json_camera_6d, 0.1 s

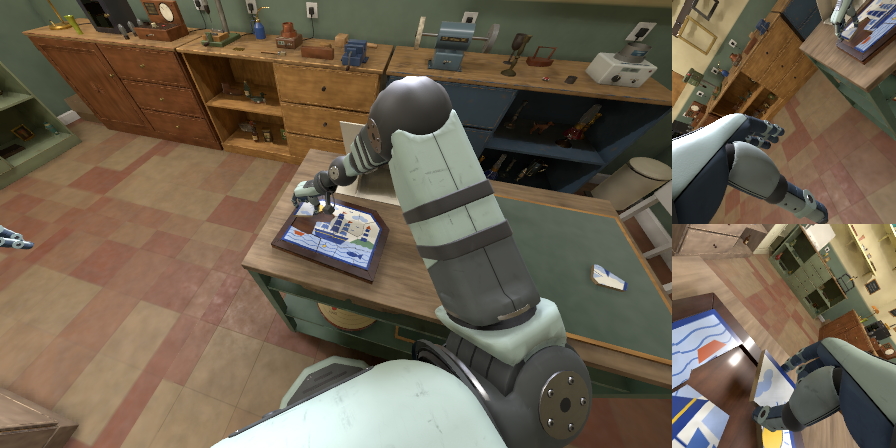R -92 -47 681, -8 57 82, -94 -33 13, 31, tips 13 8 104, 13 66 105, 5 38 53, -8 36 47. L -486 69 312, 0 60 80, -15 79 -59, 81, tips 13 10 103, 18 -89 104, 3 -90 105, -11 -90 102. Base. Head -21 53. Camera 565, 0 -61 -80
{"right": {"position": [-0.092, -0.047, 0.681], "rotation": [-0.342, 0.755, -0.560, -0.936, -0.325, 0.134], "gripper": 0.031, "thumb": [0.013, 0.008, 0.104], "index": [0.013, 0.066, 0.105], "middle": [0.005, 0.038, 0.053], "ring": [-0.008, 0.036, 0.047]}, "left": {"position": [-0.486, 0.069, 0.312], "rotation": [0.989, 0.119, -0.086, -0.147, 0.792, -0.593], "gripper": 0.081, "thumb": [0.013, 0.010, 0.103], "index": [0.018, -0.089, 0.104], "middle": [0.003, -0.090, 0.105], "ring": [-0.011, -0.090, 0.102]}, "base": [0.000, 0.000, 0.000], "head": [-0.375, 0.919]}

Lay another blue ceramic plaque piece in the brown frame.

{"right": {"position": [-0.090, -0.047, 0.685], "rotation": [-0.350, 0.744, -0.568, -0.936, -0.307, 0.174], "gripper": 0.016, "thumb": [0.013, 0.021, 0.103], "index": [0.014, 0.054, 0.103], "middle": [0.005, 0.037, 0.054], "ring": [-0.008, 0.036, 0.047]}, "left": {"position": [-0.487, 0.069, 0.312], "rotation": [0.989, 0.119, -0.085, -0.147, 0.792, -0.593], "gripper": 0.081, "thumb": [0.013, 0.010, 0.103], "index": [0.018, -0.089, 0.104], "middle": [0.003, -0.089, 0.105], "ring": [-0.011, -0.090, 0.102]}, "base": [0.000, 0.000, 0.000], "head": [-0.376, 0.919]}
